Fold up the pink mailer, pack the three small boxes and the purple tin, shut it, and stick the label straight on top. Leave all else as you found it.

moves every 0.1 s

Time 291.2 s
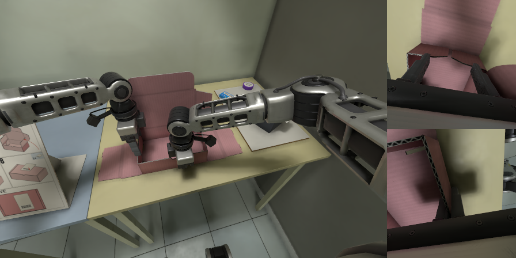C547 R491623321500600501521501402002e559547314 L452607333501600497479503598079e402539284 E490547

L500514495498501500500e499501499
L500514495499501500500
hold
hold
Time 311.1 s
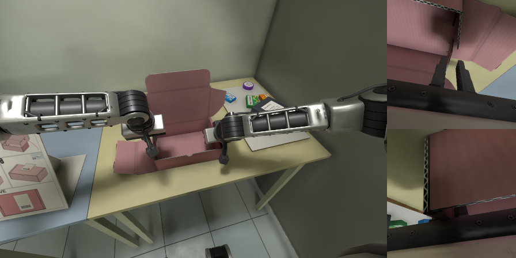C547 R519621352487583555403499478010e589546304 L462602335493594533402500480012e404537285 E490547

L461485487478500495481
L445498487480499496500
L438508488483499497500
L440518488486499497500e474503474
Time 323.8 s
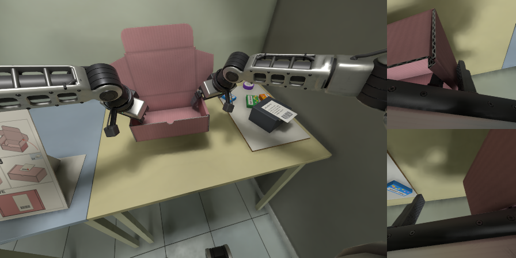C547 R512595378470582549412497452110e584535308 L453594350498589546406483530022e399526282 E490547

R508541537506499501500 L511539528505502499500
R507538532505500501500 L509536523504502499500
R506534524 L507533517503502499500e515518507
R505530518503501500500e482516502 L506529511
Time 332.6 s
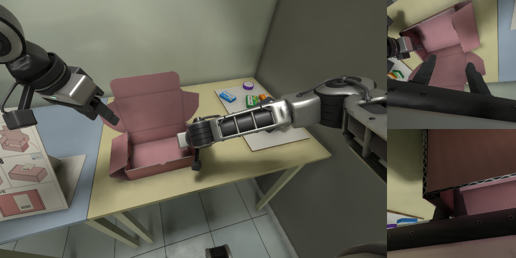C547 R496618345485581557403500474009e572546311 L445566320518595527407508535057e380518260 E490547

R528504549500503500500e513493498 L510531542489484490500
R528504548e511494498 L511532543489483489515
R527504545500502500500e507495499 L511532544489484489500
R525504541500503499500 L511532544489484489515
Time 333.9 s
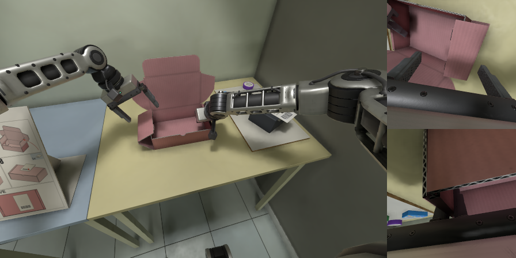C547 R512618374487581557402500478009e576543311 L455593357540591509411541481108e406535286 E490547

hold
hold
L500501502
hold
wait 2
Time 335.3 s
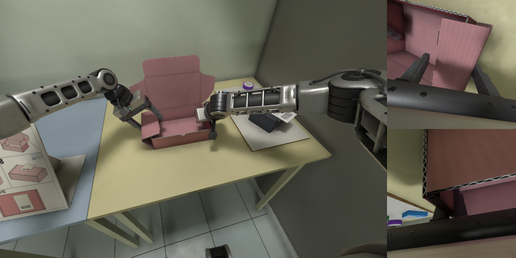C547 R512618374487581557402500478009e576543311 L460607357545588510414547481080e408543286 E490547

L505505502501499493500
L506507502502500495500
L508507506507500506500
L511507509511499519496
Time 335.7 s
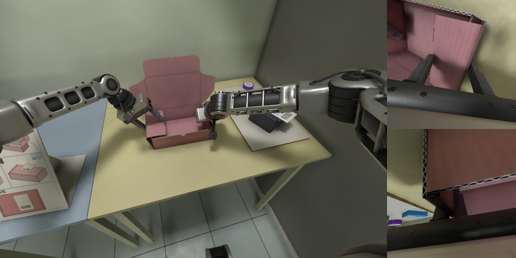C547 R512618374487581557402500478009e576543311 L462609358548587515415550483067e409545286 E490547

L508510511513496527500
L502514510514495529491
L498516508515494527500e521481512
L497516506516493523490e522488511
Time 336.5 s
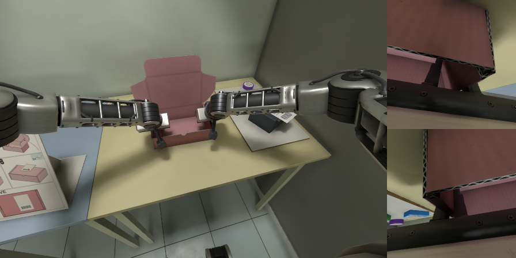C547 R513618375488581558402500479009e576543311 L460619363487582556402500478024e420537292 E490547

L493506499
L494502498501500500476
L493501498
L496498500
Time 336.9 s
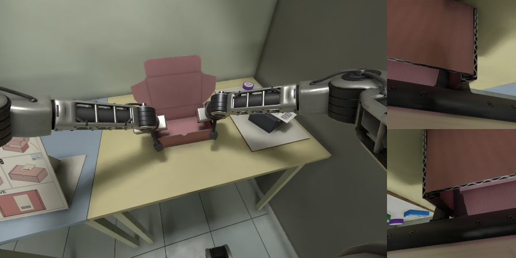C547 R513618375488581558402500479009e576543311 L458619362487581557402500478008e418538291 E490547

L495497500
L496496500
L497496501
hold
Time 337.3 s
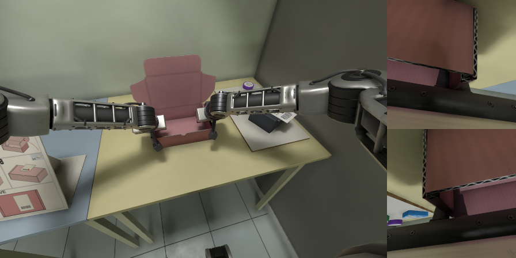C547 R512618375487581557402499478009e576543310 L458619361486581557402499478008e417537291 E490547

hold
hold
L498499502501500499509
L498501502
L498504501
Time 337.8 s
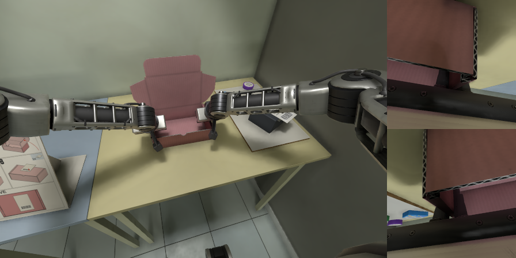C547 R512618375487581557402500478009e576543311 L458619362487581557402500478009e417537291 E490547

L498508501
L498511501
L498516501
L498520501499500500509e507509502
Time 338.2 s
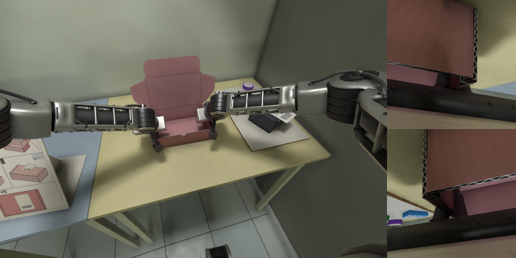C547 R512618375487581557402500478009e575543311 L458620362487580558402500478009e417539292 E490547

L498523501
L498522501
L498520501
hold
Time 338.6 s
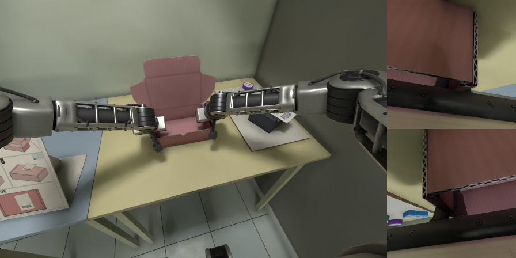C547 R512618375487581557402500478009e575543311 L458621362488582556402500478010e418538292 E490547

hold
hold
hold
L498519502502500501510
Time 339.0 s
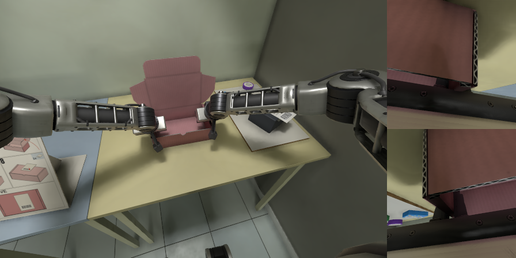C547 R512618375487581557402500478009e575543311 L458621362488582556402500478013e418538292 E490547

L498519502502500501506
hold
hold
L497512502502499501519
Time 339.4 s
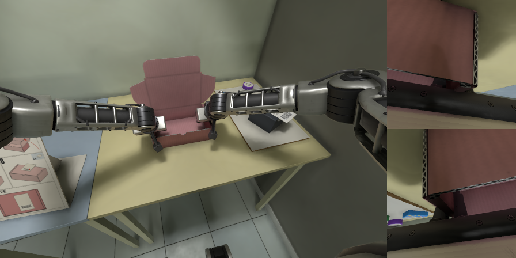C547 R512618375487581557402500478009e575543311 L458621362488582556402501478017e418538292 E490547

L497501502
L498491502503500502509
L499484503
L500484502
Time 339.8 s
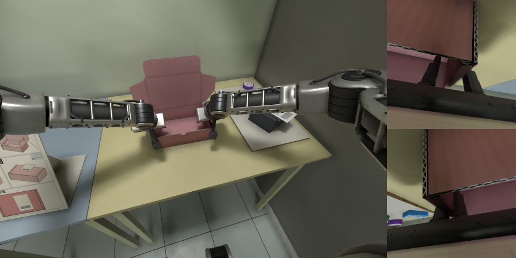C547 R512618375487581557402500478009e576543311 L458617362488581557402500478040e416536291 E490547

hold
hold
hold
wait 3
L501502500
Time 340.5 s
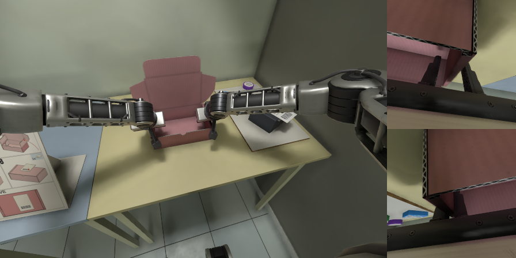C547 R512618375487581557402500478009e576543311 L457615362487581558402500478040e416535291 E490547

hold
L500501500
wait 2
R501507500500500500521
hold
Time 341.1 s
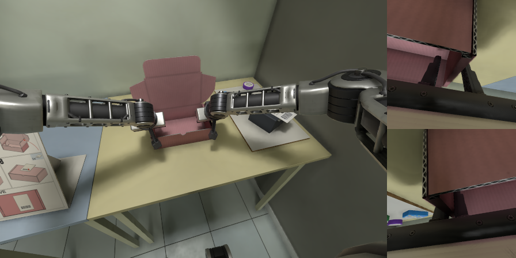C547 R513619374487581557402500478024e576543310 L458615362487581557402500478040e416535291 E490547

hold
hold
R499497499500500500510 L500494501
R499493499 L501483502e498486500
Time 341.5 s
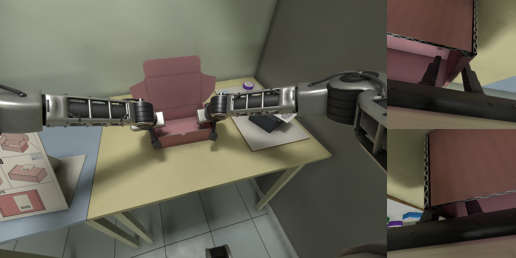C547 R513619374487581557402500478040e576543310 L457614362487581557402500478040e416535291 E490547

R500483500 L501472502e497480500
R500471500 L501467501e494479499
R500464500 L498469495499502500500
R500464500 L496474484497506500500
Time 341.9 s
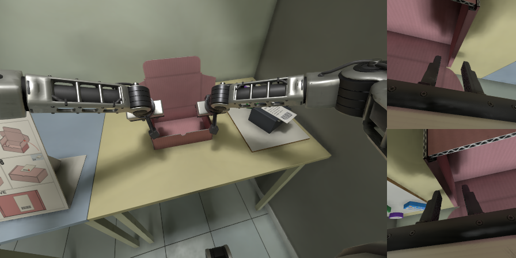C547 R512609374487581557402500478040e578538310 L458602361488581557402500480040e413527290 E490547

R498472490499502500508 L491473469495512500500
R495483473497504499500e504488500 L487462455493518499500e456467468
R490489450495508499515e501490501 L484454444491521499500e453463458
R487488429493512499500e496492502 L483451440490523500500e456467451
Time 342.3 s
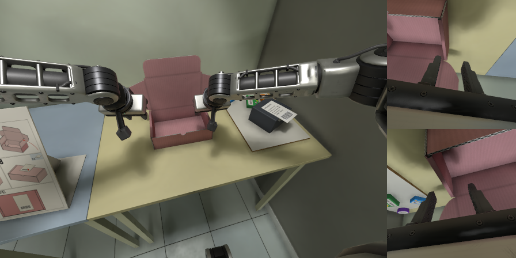C547 R511600366490583555402500482061e580532310 L453589347499585552400500499040e396514277 E490547

R487487426493512499508e490494504 L484452440489524502500
R489490439494510499500e490498504 L484452440489523503500
R493494462496506500500e491500503 L486458448491520502500
R497498483498503500500e495498502 L490469461493515502500
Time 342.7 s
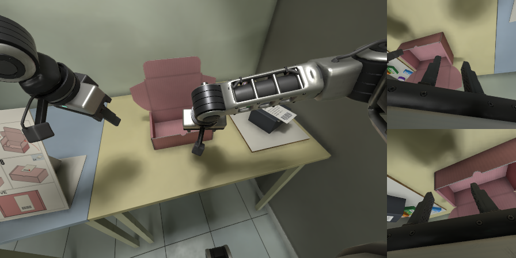C547 R506595338499587549400500498070e577531312 L446567319513592536406499535040e382505256 E490547

L494484476495510501500
L497492491
hold
hold
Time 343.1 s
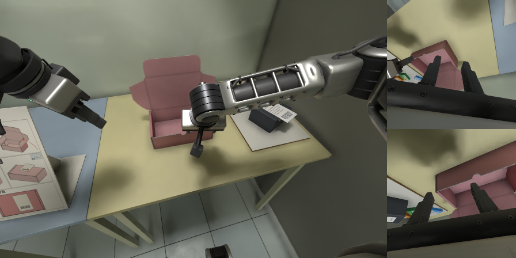C547 R506594337500588548400500499070e576530312 L444561313515594531410500543040e379505251 E490547

hold
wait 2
R500501500 L500500500
hold
hold
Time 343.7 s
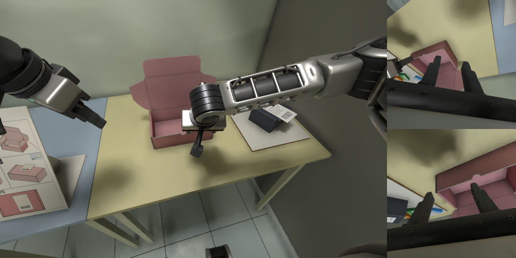C547 R506595337500588548400500499070e576530312 L444561313515594531410500543040e379505251 E490547

hold
B501500496
B506500485
L500500500 B512500469
B519499454
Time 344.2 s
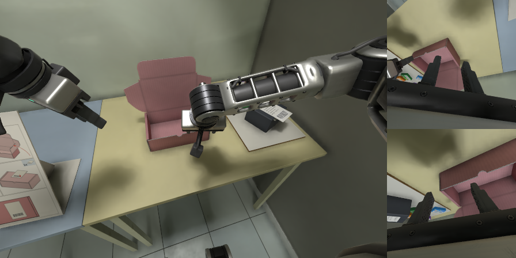C547 R506594337500588548400500499070e577530312 L444561313515594531410500543040e380505254 E490547

L501500501 B524499442
R501501500 B527498434
L501500501 B528498430
B527498430
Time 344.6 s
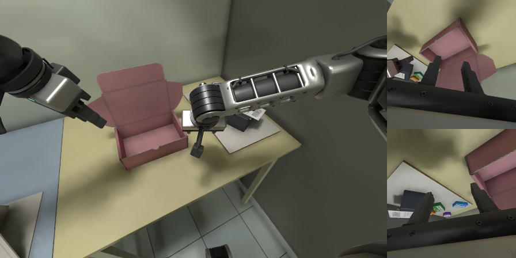C547 R506595336500588548400500499070e576530312 L444561313515594531410500543040e380504251 E490547

B525499435
B522499444
B518499456
B512499471
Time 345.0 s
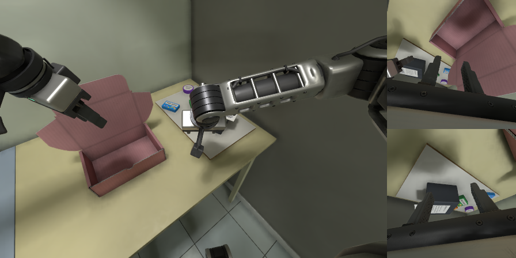C547 R506595336500588548400500499070e578530311 L444561313515594531410500543040e380504254 E490547

L499500499 B505500487
R499499499 B500500502
B499500513
B500500523
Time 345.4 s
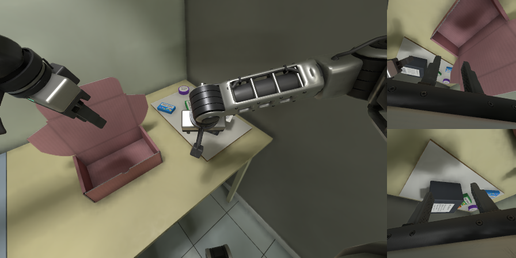C547 R506595336500588548400500499070e576530312 L444561313515594531410500543040e379504251 E490547

R499500501 L499500500 B500500532
B500500541
B500500549
R499500500 B500500556
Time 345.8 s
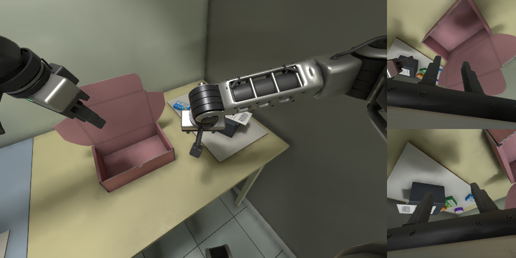C547 R505595336500588548400500499070e576530312 L444561313515594531410500543040e379505251 E490547

B500500563
L499500499 B500500569
B501500574
B500500578
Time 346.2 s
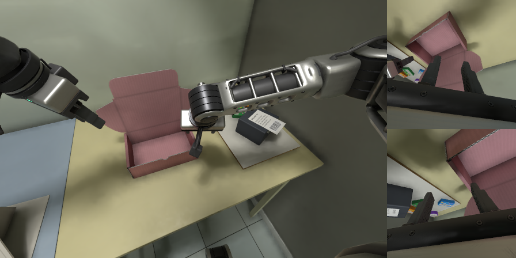C547 R505595337500588548400500499070e576530312 L443561313515594531410500543040e379505251 E490547

L500500500500499501500 B500500580
R499500499500499500500 B500500582
L500500500500500500500 B500500582
R500500500 B500500581
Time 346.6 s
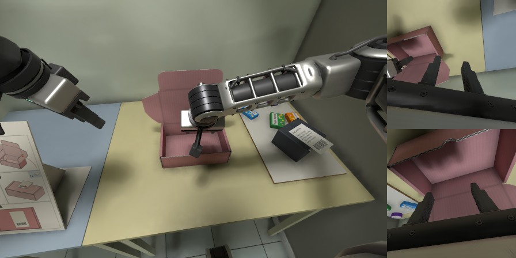C547 R505595336499588548400500499070e575530312 L443561313514594531409500542040e379505251 E490547

B500500579
B500500576
B500500572
B500500566
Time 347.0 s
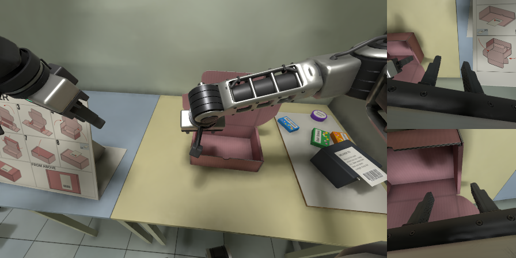C547 R505595336499588548400500499070e576530312 L443561313515594531409500542040e379505251 E490547

B500500560
L501500500 B500500553
R501500500 B500500545
B500500536
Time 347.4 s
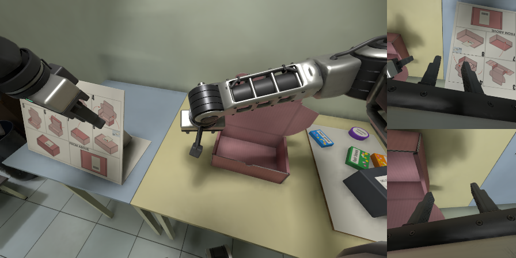C547 R505595336499588548400500499070e576530312 L443561313515594531409500542040e379505251 E490547

B500500527
L501500501 B500500518
R501500500500501500500 B500500509
hold
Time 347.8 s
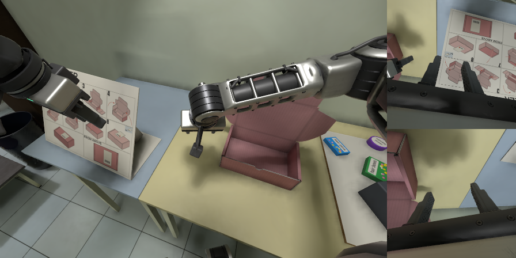C547 R505595336500588548400500499070e576530312 L444561313515594531409500542040e379504251 E490547

hold
hold
hold
E495500
E475499
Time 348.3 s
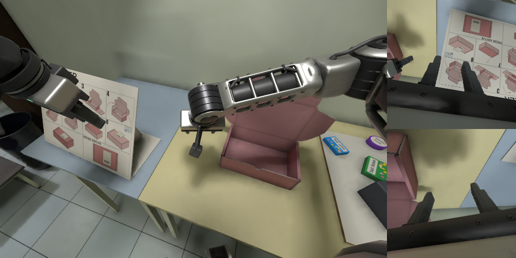C547 R504595336499588548400500498070e575530313 L443561313514594531409500541040e379504250 E489547

E444498
E410497
E383496
E370495
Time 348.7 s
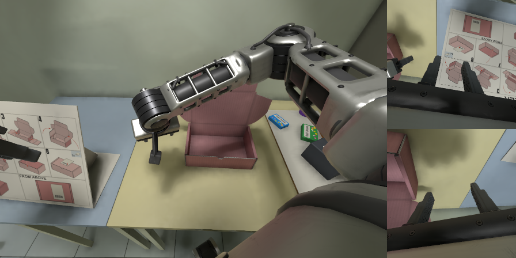C546 R464595331482588544408500461070e539530335 L416561286502594534400500505040e380505204 E468546

E373495
E391496
E424498
hold
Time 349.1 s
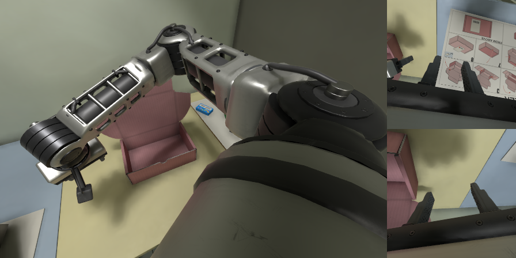C545 R424595306465588532433500426070e489531341 L399562244487594532408500461040e402505155 E442545

hold
hold
hold
hold
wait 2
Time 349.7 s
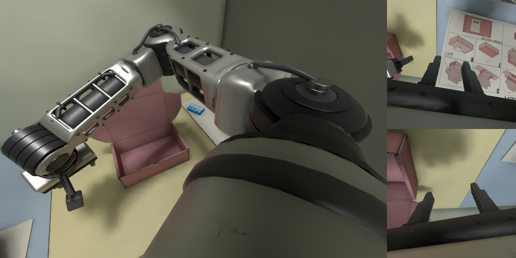C545 R421595303463588531436500423070e485531341 L399562241486594531409500458040e405505152 E440545

R512499508499502499500
R526498519498505498500
R543497532497508497500
R556496541495510495500e562493525
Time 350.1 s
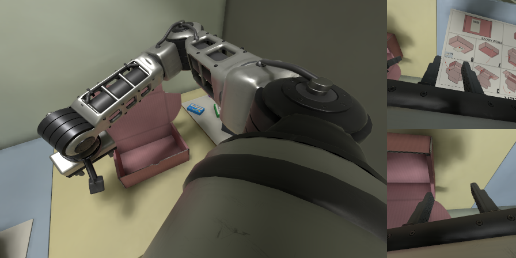C545 R435594313469590530430500429070e496530346 L399562241486594531409500458040e405505152 E440545

R563496546494512494500e575493522
R565496547494512495500e583496514
R566496547495512495500e587498503
R566496547494512495500
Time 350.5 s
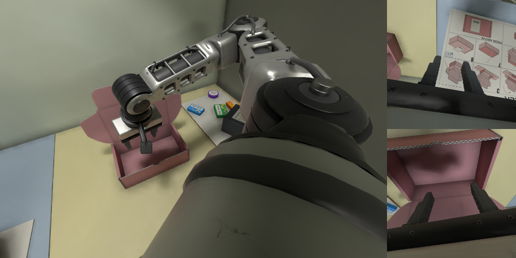C545 R462593332481594527418499442070e531529352 L399562241486594531409500458040e404506152 E440545

R566496547494512495500
R565496548494512495500e577506472
R565496548493512495500e567508466
R565496548493512496500e556508465
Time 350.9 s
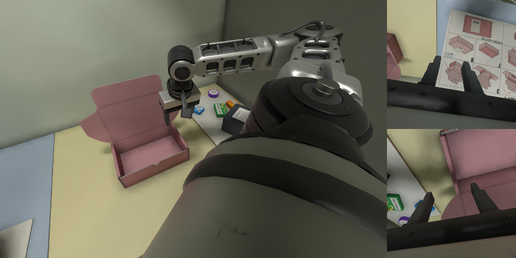C545 R490590353490598519409499458070e564530341 L399561241486594531409500458040e405505152 E440545

R563499549493512497500e541506469
R560504551493512497500e526505477
R554512556493512497500e512503489
R548520559494512497500e498499502
